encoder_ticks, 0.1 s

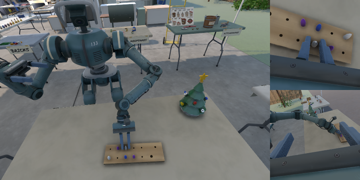R joints 39 29 8 116 -70 88 -25, 400 -155 370, 12 98 -14, 99 -12 3, 110. L joints 62 41 -77 91 -151 57 63, 629 198 35, 72 -2 -69, -1 -100 2, 22. Torso joints 313. Base. Camera 922 237 659, -75 6 -66, 11 99 -4
2497,2379,2135,3368,1249,3050,1766,110,2755,2509,1167,3087,333,2696,2769,22,313,0,0,2048

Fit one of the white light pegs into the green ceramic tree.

2497,2379,2135,3368,1249,3050,1766,110,2754,2512,1170,3086,339,2690,2769,0,313,0,0,2048
